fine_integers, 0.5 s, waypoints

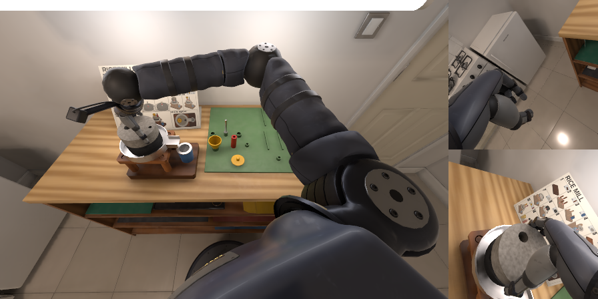R 577 2 195, 1 -1 -100, 98 21 1, 96, tips 15 -13 121, 21 116 118, 4 116 120, -12 112 119, -28 108 100. L 302 501 199, 0 -1 -100, -88 -48 0, 10, tips 15 -29 124, 15 -64 126, 7 -44 74, -10 -40 66, -21 -40 60. Base. Head -34 52. Camera 115 -42 552, 52 -35 -78, -56 -83 0
57659,180,19508,19668,24333,34,9600,1471,-1317,12139,2141,11581,11778,449,11584,11968,-1190,11248,11859,-2772,10772,9998,30167,50067,19853,26936,-16056,82,989,1473,-2925,12416,1508,-6441,12578,669,-4388,7365,-987,-4019,6635,-2119,-3954,5965,0,0,0,-5890,8998

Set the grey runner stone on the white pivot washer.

57589,104,18791,19654,24306,47,9600,1110,1610,12452,2013,9933,12296,511,10509,12162,-939,10156,12157,-2794,10852,9915,30057,50075,19883,26942,-16060,97,1009,1457,-2912,12417,1572,-6401,12577,665,-4392,7378,-992,-4018,6644,-2087,-3961,5892,1,0,3,-5887,8995
